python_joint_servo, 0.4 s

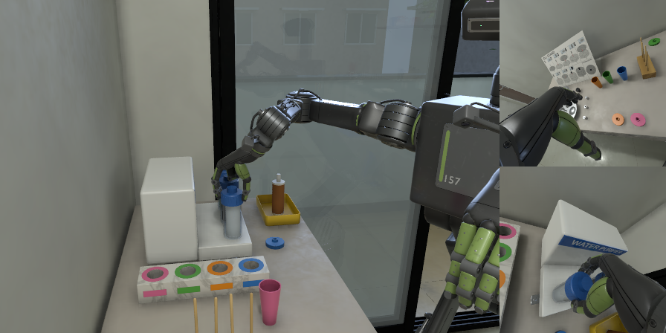R joints 116 88 -113 125 55 -98 97, 379 -466 159, 0 -1 -100, 45 -89 1, 51, tips 13 13 124, 25 79 126, 7 80 125, -10 43 56, -22 41 51. L joints 98 47 -71 121 72 -97 69, 449 157 277, 0 0 -100, -100 0 0, 96, tips 15 12 123, 21 -106 124, 4 -106 125, -13 -107 122, -28 -104 102. Torso joints 399. Base. Camera 925 315 553, -58 -75 -32, -79 61 0
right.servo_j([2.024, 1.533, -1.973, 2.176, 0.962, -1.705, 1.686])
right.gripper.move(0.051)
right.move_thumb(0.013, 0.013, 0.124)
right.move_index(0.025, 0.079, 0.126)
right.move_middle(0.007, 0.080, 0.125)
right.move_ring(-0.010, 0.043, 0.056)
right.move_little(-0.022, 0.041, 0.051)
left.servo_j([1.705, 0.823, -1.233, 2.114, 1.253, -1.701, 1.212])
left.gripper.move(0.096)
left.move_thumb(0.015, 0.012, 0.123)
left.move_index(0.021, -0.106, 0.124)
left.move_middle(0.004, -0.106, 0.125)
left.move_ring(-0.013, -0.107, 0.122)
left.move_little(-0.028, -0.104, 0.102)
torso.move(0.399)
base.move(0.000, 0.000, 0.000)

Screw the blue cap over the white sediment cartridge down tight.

right.servo_j([2.024, 1.528, -1.973, 2.171, 0.967, -1.708, 1.693])
right.gripper.move(0.053)
right.move_thumb(0.013, 0.011, 0.124)
right.move_index(0.025, 0.081, 0.126)
right.move_middle(0.007, 0.082, 0.126)
right.move_ring(-0.010, 0.043, 0.055)
right.move_little(-0.021, 0.041, 0.052)
left.servo_j([1.704, 0.823, -1.234, 2.111, 1.252, -1.700, 1.211])
